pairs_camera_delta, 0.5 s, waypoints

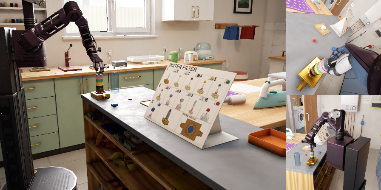R -272 -144 1647, 0 97 24, 64 18 -75, 30, tips 12 19 104, 20 61 105, 6 62 105, -8 34 55, -18 33 50. Base. Camera 419, -1 -97 -24

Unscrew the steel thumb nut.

position x=+0 y=-1 z=+0 rotation rx=-0.2 ry=+3.2 rz=+0.8 grip=-20 thumb thumb_x=+2 thumb_y=+13 thumb_z=-3 index index_x=-1 index_y=-8 index_z=-1 middle middle_x=-1 middle_y=-8 middle_z=-1 ring ring_x=+0 ring_y=+0 ring_z=-1 little little_x=+0 little_y=+0 little_z=-1 | base forward=+0 left=+0 turn_left=+0.0
